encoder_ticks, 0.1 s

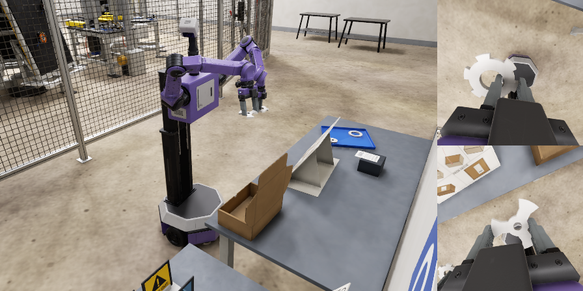R joints 155 29 43 101 -23 -89 92, 497 -168 1122, 20 -7 -98, -35 -94 0, 69. L joints 149 35 41 121 -29 -78 75, 410 150 1002, 0 0 -100, -6 -100 0, 31. Torso joints 714. Base. Camera 1100 -1553 1733, -43 77 -47, 87 49 0
3813,2377,2532,3200,1788,1030,3098,69,3743,2448,2520,3421,1714,1162,2904,31,714,0,0,2048

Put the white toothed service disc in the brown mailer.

3813,2377,2532,3200,1788,1029,3098,59,3743,2447,2520,3421,1715,1161,2904,22,714,1,0,2048
